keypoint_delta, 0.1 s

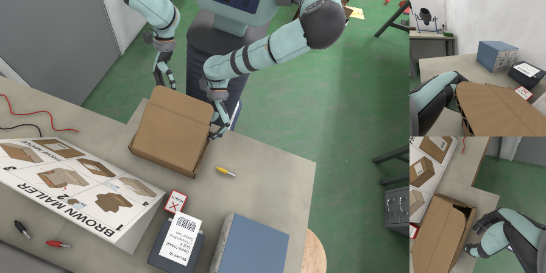R -58 548 417, 45 48 -75, -54 82 21, 30, tips 13 18 105, 18 60 105, 4 61 105. L 71 605 286, -52 61 -60, -81 -12 57, 0, tips 12 -32 104, 17 -43 104, 5 -43 105. Base. Camera 1552, 9 90 42, 100 -10 0

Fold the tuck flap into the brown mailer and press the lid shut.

R510501496508471496527489504t500500500 L501501499499500501499500501t501476488i500510496m499510494 B500500500
